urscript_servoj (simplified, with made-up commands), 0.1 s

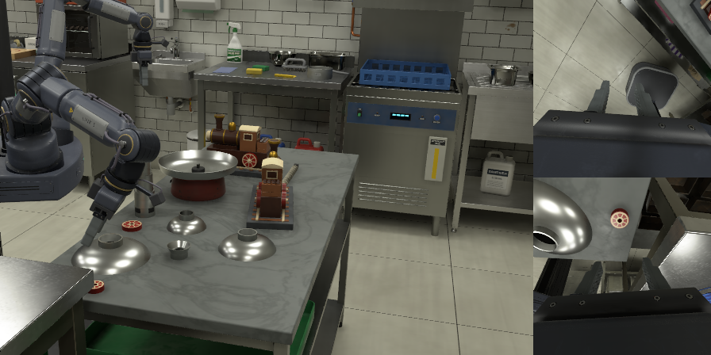R joints 68 49 27 44 -49 99 -34, 260 -698 916, -46 11 -88, -23 -97 -1, 62. L joints 4 8 -21 95 -16 71 -11, 381 419 1053, 0 0 -100, 17 -99 0, 38. Torso joints 516. Base. Camera 372 -1928 1441, 20 93 -31, 98 -20 3
right: servoj([1.1848, 0.8581, 0.4798, 0.7668, -0.8561, 1.7244, -0.5848])
right: rq_move(111)
left: servoj([0.0648, 0.1330, -0.3744, 1.6515, -0.2820, 1.2306, -0.1853])
left: rq_move(166)
set_torso([0.516])
set_base([0.000, 0.000, 0.0000])

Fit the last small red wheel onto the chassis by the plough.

right: servoj([1.1481, 1.0001, 0.4174, 0.6798, -0.8939, 1.7118, -0.5762])
left: servoj([0.0646, 0.1319, -0.3745, 1.6526, -0.2830, 1.2302, -0.1849])
set_base([0.000, 0.000, 0.0002])
